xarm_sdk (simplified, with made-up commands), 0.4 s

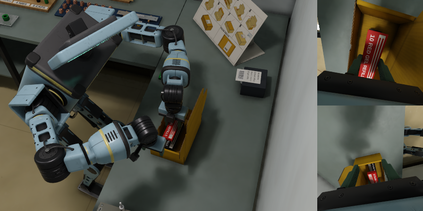R 519 -198 986, -1 21 -98, -100 -4 1, 62. L 525 -17 912, -1 -1 -100, 100 5 -1, 43. Base. Camera 890 -834 2229, -28 54 -80, 91 41 -4
right.set_servo_cartesian([518.7, -198.0, 986.2, 179.6, 12.3, -88.0])
right.set_gripper_position(478)
left.set_servo_cartesian([525.3, -17.1, 912.1, -179.2, 0.3, 92.7])
left.set_gripper_position(332)
base.move(0.0, 0.0, 0.0)

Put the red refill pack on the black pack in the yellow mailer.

right.set_servo_cartesian([518.9, -197.6, 986.4, 179.6, 12.3, -88.0])
left.set_servo_cartesian([525.4, -16.8, 858.8, -179.2, 0.3, 92.7])
left.set_gripper_position(303)
base.move(0.0, -0.1, 0.0)
